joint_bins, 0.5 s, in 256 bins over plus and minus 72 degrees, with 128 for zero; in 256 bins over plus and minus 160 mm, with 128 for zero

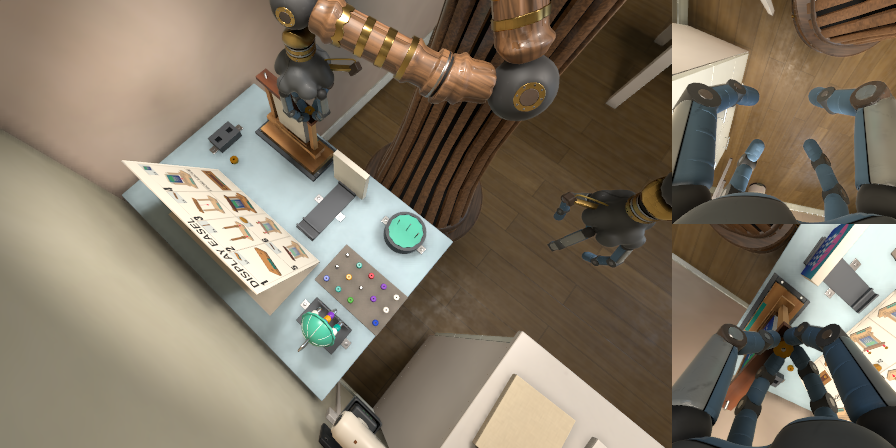R joints -59 46 131 140 -33 -104 -61, 285 -408 1055, 1 0 -100, 87 -50 0, 18, tips 0 -20 178, 19 -6 178, 7 17 178, -18 6 177. L joints 93 60 -136 129 37 -80 99, 347 308 973, 0 0 -100, -71 -71 0, 90, tips 0 55 179, 55 0 179, 0 -55 179, -54 0 179. Torso joints 631. Base. Camera 745 -161 1740, -28 -11 -95, -34 94 -1

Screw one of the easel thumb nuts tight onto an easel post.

142 142 127 128 120 140 167 3 129 127 129 129 132 128 125 128 129 129 124 127 128 128 128 128 128 128 128 117 128 128 128 128 128 128 128 128 128 128 128 128 128 128 128 128
